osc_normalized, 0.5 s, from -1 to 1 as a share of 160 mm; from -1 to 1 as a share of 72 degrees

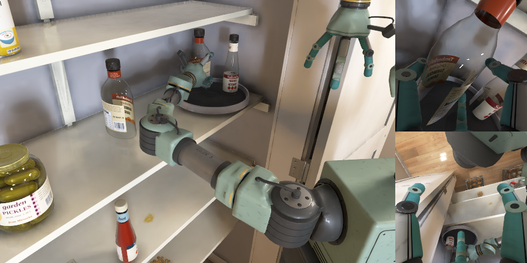R 313 32 262, 0 0 -100, 0 100 0, 142, tips 0 -82 147, 71 41 147, -71 41 147. L 791 294 116, 89 -46 0, -23 -44 87, 98, tips 0 59 147, 52 -28 147, -47 -25 147. Camera -354 451 509, 85 -10 -51, -11 -99 2

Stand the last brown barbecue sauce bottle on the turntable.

[0.000, 0.000, 0.000, 0.000, 0.000, 0.000, -1.00, 0.000, 0.000, 0.000, 0.000, 0.000, 0.000, 0.000, 0.000, 0.000, 0.000, 0.000, 0.000, 0.000, 0.000, 0.000, -1.00, 0.000, 0.135, -0.005, 0.114, -0.077, 0.002, -0.130, -0.084, 0.002]
